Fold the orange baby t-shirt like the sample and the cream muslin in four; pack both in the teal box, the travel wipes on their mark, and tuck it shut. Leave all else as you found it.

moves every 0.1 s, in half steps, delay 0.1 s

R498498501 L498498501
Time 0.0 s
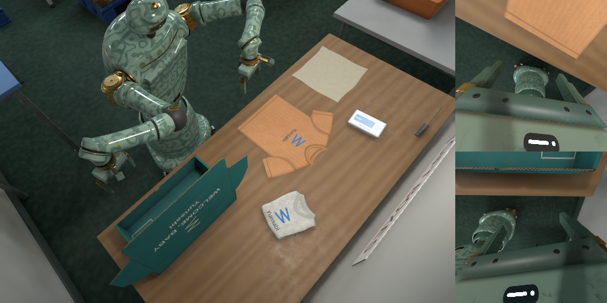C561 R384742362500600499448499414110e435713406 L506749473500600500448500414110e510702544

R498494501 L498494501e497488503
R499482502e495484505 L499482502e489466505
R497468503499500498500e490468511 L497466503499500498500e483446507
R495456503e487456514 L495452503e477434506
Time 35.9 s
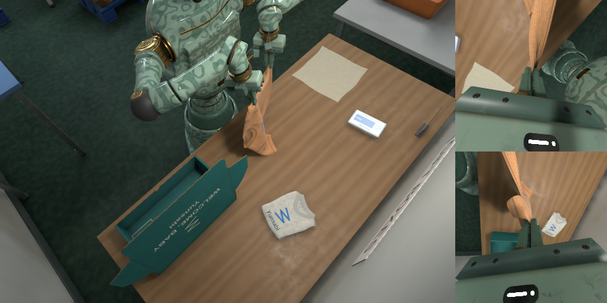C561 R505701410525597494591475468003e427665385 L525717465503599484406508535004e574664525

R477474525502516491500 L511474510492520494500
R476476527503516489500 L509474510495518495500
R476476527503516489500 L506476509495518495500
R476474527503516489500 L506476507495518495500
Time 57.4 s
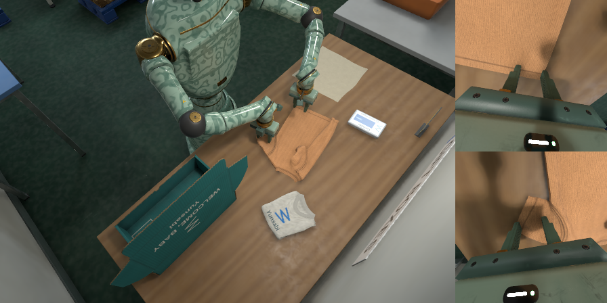C561 R517781422500600500584500446043e454703392 L561781459500600500416500554041e573716529

R501506502500500500497 L500504500500500500496
R498506501500500500496 L500506500
R498506501500500500509 L500506500500500500503
R500506500500500500497 L500506500500500500497
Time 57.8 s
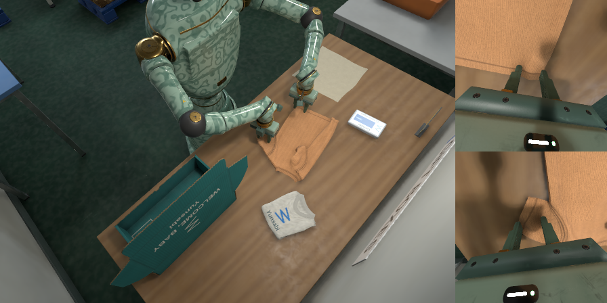C561 R517781422500600500584500446039e455703392 L562782459500600500416500554037e573716529

hold
hold
hold
R500504500500500500493 L498504501500500500493
hold
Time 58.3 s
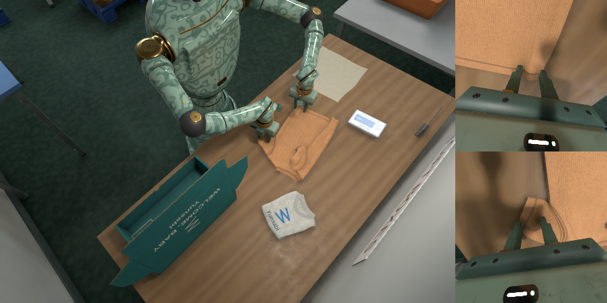C561 R517781422500600500584500446036e455704392 L562782459500600500416500554035e573716529

R500504500500500500496 L499506502500500500496
R500506500
R500506500499500498493 L501504502501500502494
hold
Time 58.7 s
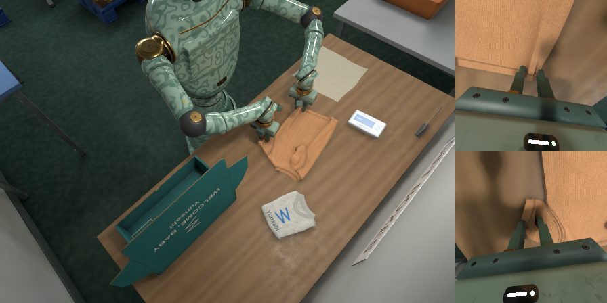C561 R517781422500600500584500446026e455704392 L561782459501600500416501554024e573716529

R500504500500500500495 L500506500500500500495
L500506500500500500500
R500506500500500500495 L499506502501500502495
hold
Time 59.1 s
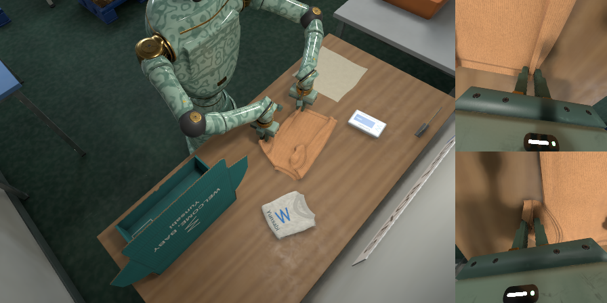C561 R518781422500600500584500445015e455704392 L562782459501600500416501554014e573716529

R500506500500500500497 L501504502500500500497
hold
L500506500
hold
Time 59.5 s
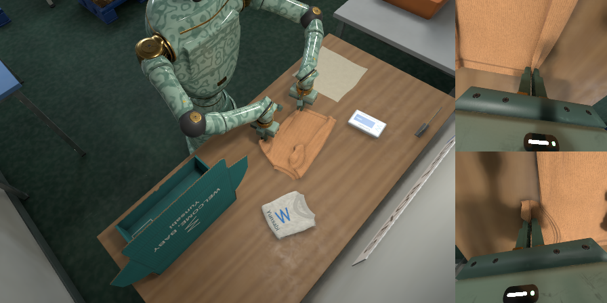C561 R518781422500600500584500445005e455704392 L562782459500600500416501554005e573716530

R498504501
hold
R500506500
hold
hold
hold
hold
L499504502
hold
L500506500
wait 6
L501504502
hold
L500506500
hold
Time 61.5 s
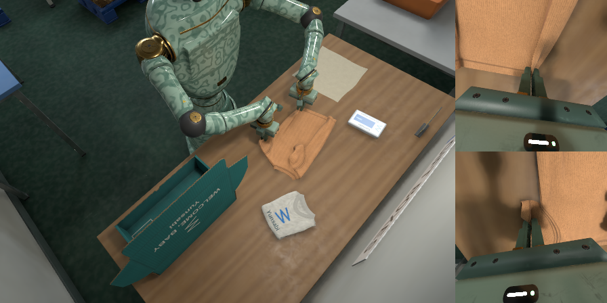C561 R518781422500600500584500445005e455704392 L561782459500600500416501554005e573716530

hold
hold
hold
hold
hold
hold
L501504502
hold
L500506500
hold
hold
hold
hold
hold
hold
hold
hold
L501504502
hold
L500506500
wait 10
R494506502 L495502505
R487504505 L488500509
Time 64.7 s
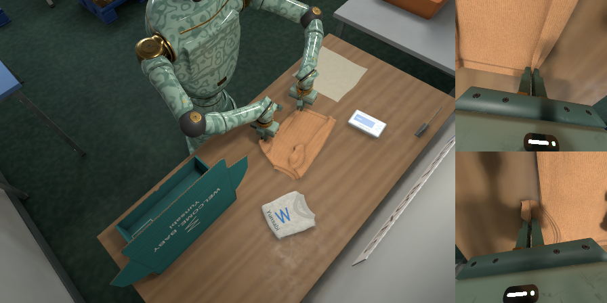C561 R517781422500600500584500445005e455704392 L561782459500600500416501554005e573716529

R480500511 L481498513
R474496517 L474494517
R468494521 L469490523
R466492521 L465490524501500502500
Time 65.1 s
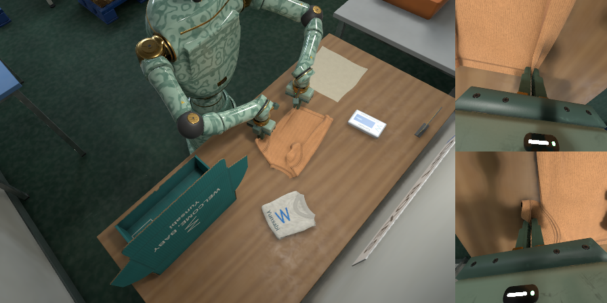C561 R513781425500600500584500445005e453703391 L557781462500600500416501554004e574716531

R464492522 L461492525
R465492524 L462494527
R462494527 L458496530
R458496528 L454498531
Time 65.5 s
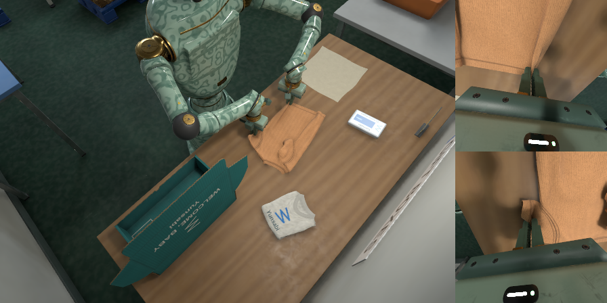C561 R506779429501600500584500445005e449702389 L549779468500600500416500554004e574715534

R459496525 L456498528
R464496522 L463498524
R479492516 L477498516
R492486508 L488498509
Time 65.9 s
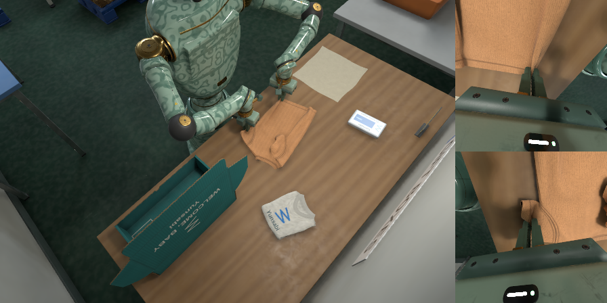C561 R498778434501600500584500445005e446701388 L541779473500600499416500554004e575715536

R502472499 L495496503
R509458494 L498496501
R514456490 L502496499
R520462489 L504496499
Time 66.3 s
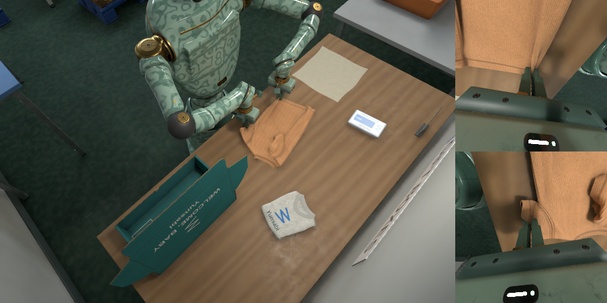C561 R498772434500600500584500445005e446697387 L539778474500600500416500554004e575715536

R523470486 L504496499
R525472483 L503496497
R526476483 L503496497
R527482485 L503496497
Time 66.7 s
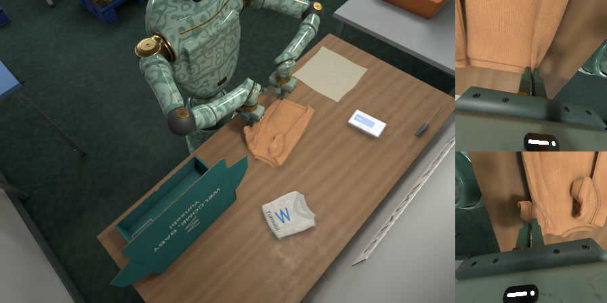C561 R504765431500600500584500445005e447692387 L540777473500600500416500554004e575715536

R521488486498498501500 L504498499
R514490490 L502498499
R507494494
hold
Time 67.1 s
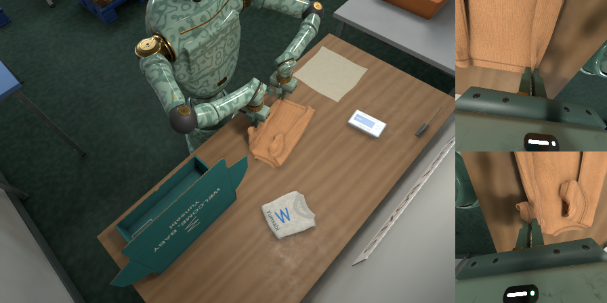C561 R508763428500600500584500446005e449690388 L541777473500600500416500554004e575714536

hold
hold
hold
L498500501
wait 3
R503498497502500501500 L500498500502500501500
R507494494 L502496499503500503500
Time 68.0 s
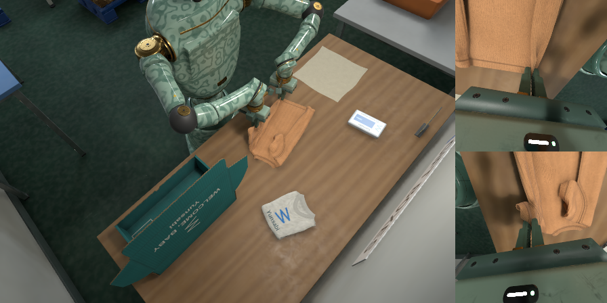C561 R508763428500600500584500446005e449690388 L541777473499600500416500554004e575714536

R512492489503500503500 L504494499504500507500
R517490485503500505500 L506494500506500509500
R520492482504500507500 L508494500509500510500
R521494478504502507500 L508494498509500512500
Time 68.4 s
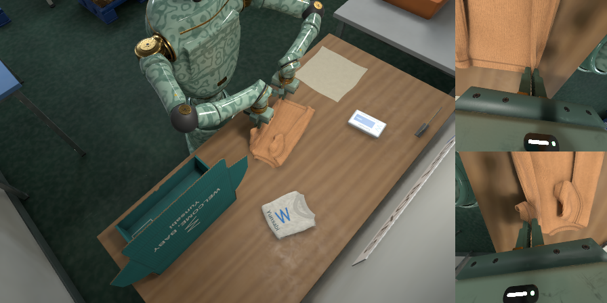C561 R511761425496600503584504446005e451690388 L542776473494600504416493554004e575713535

R521496478506502507500 L509494496507500513500
R524498479506500507500 L509496496507500513500
R524500479504500507500 L509498496509500512500
R524504481504500507500 L509500496509500512500
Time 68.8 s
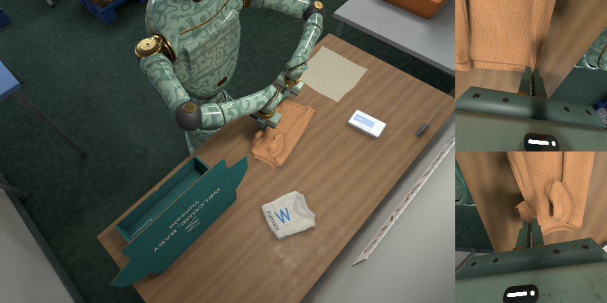C561 R516760421491599507583511446005e454690390 L544775472485598510417481553004e575712534

R525508483504500507500 L509500496509500512500
R526512483504500507500 L509498494507500513500
R525514483504500507500 L509498494507500513500
R523514486504500507500 L509500494510500514500
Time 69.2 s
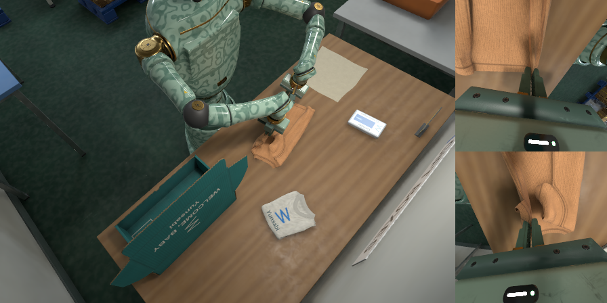C561 R522763417485598510583518447005e460692394 L546775470475595517420470552004e575712531

R523516486504500507500 L509500494510500514500
R523520486504500507500 L509500496510500514500
R521522486503500505500 L509502496510500516500
R518524489503500505500 L509504496510500516500
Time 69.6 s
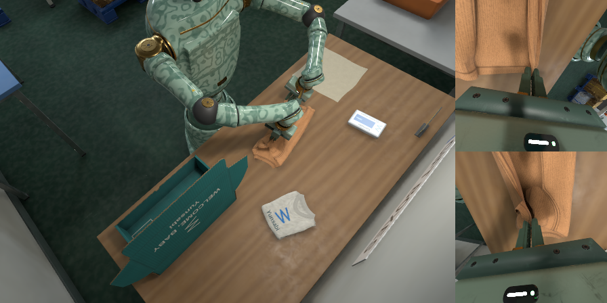C561 R527767414479597514581525447005e467696399 L548775469465591524424458549004e574712527

R516524490503500505500 L507506496510500516500
R513522493501500504500 L505504497510500516500
R509518496501500504500 L501504498510500514500
R505516497 L501502498507500513500
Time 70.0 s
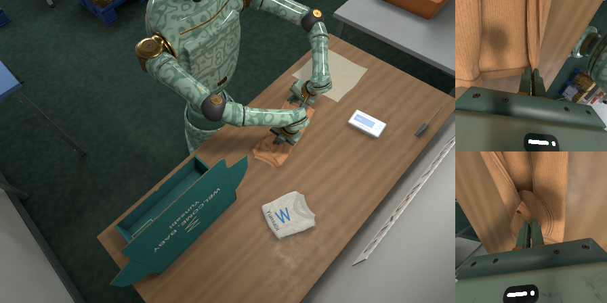C561 R531772412476596516580529448005e473701406 L550777468454583530430445545004e572713522

R503512497501500502500 L502502499507500511500
R501508498 L501502502506500507500
R500504500
L500500500
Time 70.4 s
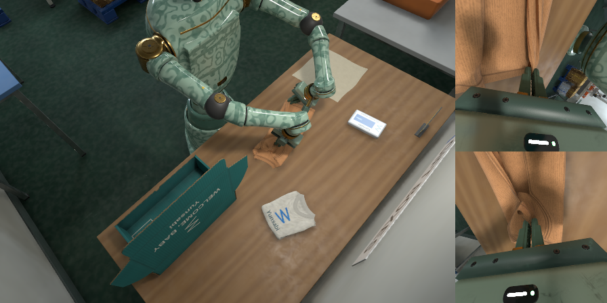C561 R531774411474595517580531448005e475703409 L550777468448579534434438543004e571714518

hold
hold
R499498498501500502509 L501496502498500501508
R499496498501500502521 L501494502498498501518
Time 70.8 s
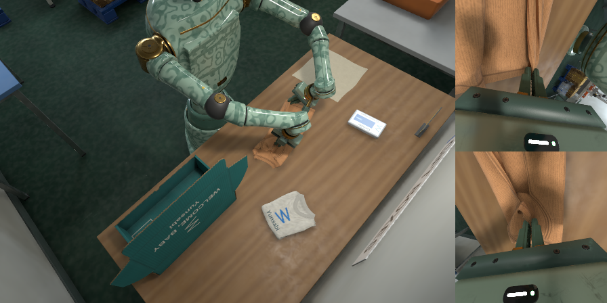C561 R531774411474595517580531448006e475703410 L550777468448579534434438543004e571714518

L502494499
R500496500 L503494497
R501494498499498498500 L505494497
R505488497497498497500 L509492494
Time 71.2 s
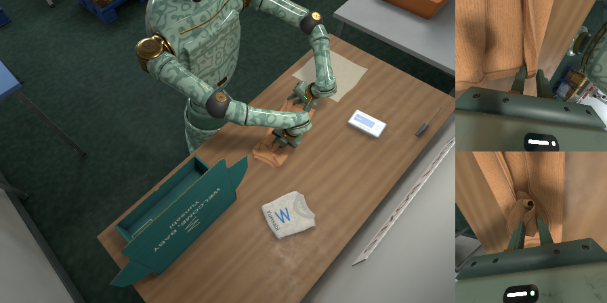C561 R532774411474595517580531448026e476703410 L551776467448579533434438542022e571713518

R509480496494500493500 L514488490499500498500
R511474495493500489504 L521484486497502495506
R511464493492500484500 L526474483493500489500
R509456494489502480504 L530462482487500483504
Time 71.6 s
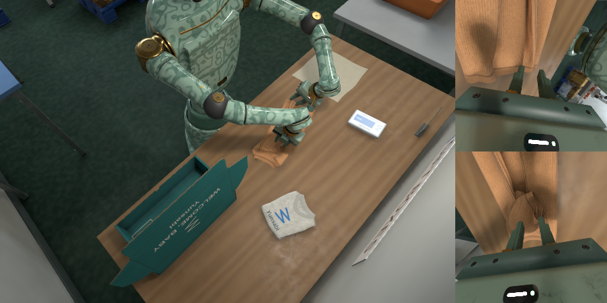C561 R533770410478597514581526448030e474701408 L554774465449580532433440543028e571712516

R504448501484512479500 L532452479482506480500
R499444513484522479504e463446460 L534446479478514481506
R493446522484528479500 L532446479479518483500
R488452534487532481504 L530448482478520481504
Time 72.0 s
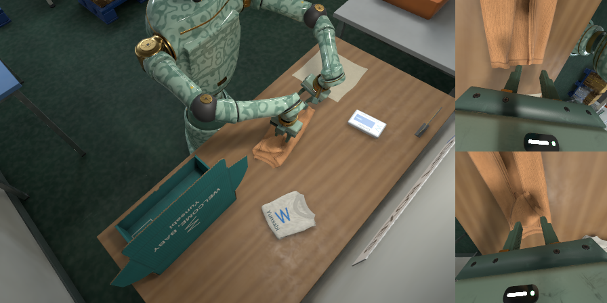C561 R534758410496600503577505437038e467691399 L562763460464590523428457555038e574705518

R483460546491532482500 L527452485478522481500
R480466551493532483500 L523458486478522481500
R483476546496528486500 L518472489483520482500
R487484537497524490500 L513480493486518485500
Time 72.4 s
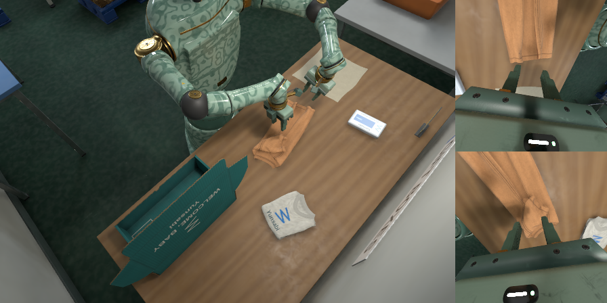C561 R531750420509599494560490421042e460681394 L568754457480597513434477571042e576701521

R493494520499514496500 L505490497492510494500
R498498509 L502496499498504499500
L500500500
hold
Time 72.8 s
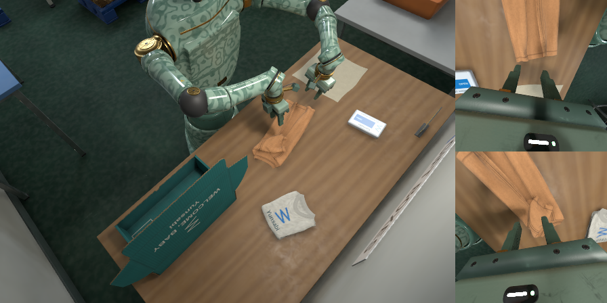C561 R529749423511599493552488416042e460678394 L569752456485599509438484577042e576700523

hold
R499498504500504500500 L498500501500502500500
R499498511500508500500 L499502498498508501500
R500500516501510498500 L501502498498514499500
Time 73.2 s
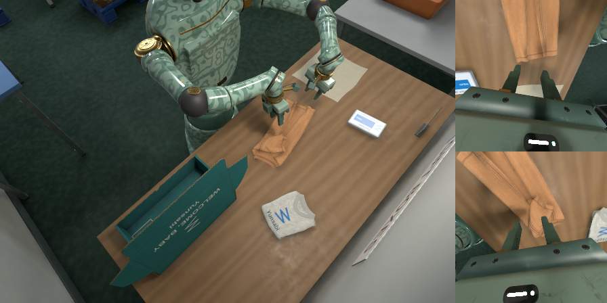C561 R529749424511599493551488415042e460678395 L569752456485598509439484578042e576700523

R501502520503514497500 L501504498496518499500
R503502526503520497500 L501506496496522501500
R506504530501522498503 L503506495496526499503
R506506531501522498500 L505508495496526499500
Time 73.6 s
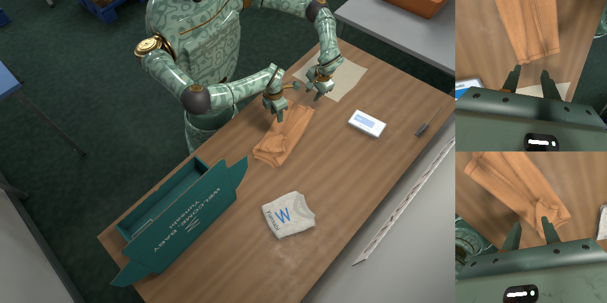C561 R530750429512599493540489409043e462677396 L570753455487599509451486586044e576702522

R506506531503524497500 L503510495496526499500
R506508531503524497500 L501510496496526499500
R508510531503524497500 L501510496496526499500
R510510530503522497500 L501510496494526500500
